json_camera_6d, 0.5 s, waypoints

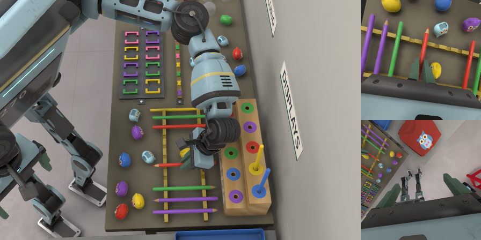R -305 134 866, 0 52 85, -56 71 -44, 110. L 13 128 1294, -46 48 74, -4 -85 53, 10. Camera 1206, 0 -53 -85
{"right": {"position": [-0.305, 0.134, 0.866], "rotation": [0.831, 0.475, -0.289, -0.556, 0.707, -0.437], "gripper": 0.110}, "left": {"position": [0.013, 0.128, 1.294], "rotation": [-0.887, -0.217, -0.409, -0.036, -0.849, 0.528], "gripper": 0.010}}

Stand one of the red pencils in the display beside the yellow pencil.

{"right": {"position": [-0.305, 0.134, 0.866], "rotation": [0.830, 0.476, -0.290, -0.557, 0.706, -0.437], "gripper": 0.110}, "left": {"position": [0.067, 0.082, 1.232], "rotation": [-0.995, 0.082, 0.064, -0.036, -0.851, 0.525], "gripper": 0.008}}
